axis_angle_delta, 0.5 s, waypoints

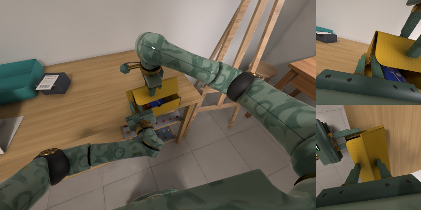R 524 -70 169, 24 3 -97, 96 15 24, 48. L 509 8 105, 98 18 0, 18 -98 0, 18. Base. Head -13 53. Camera 143 -17 554, 59 -14 -80, -23 -97 0

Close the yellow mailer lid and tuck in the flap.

right position: 0.1 -0.1 -0.2; rotation: -0.36 0.64 -0.68 0.2; gripper: 4.6
left position: -1.9 -0.3 0.1; rotation: -0.16 0.46 -0.88 0.3
base: 0.0 0.0 0.0
head: 0.0 -0.1
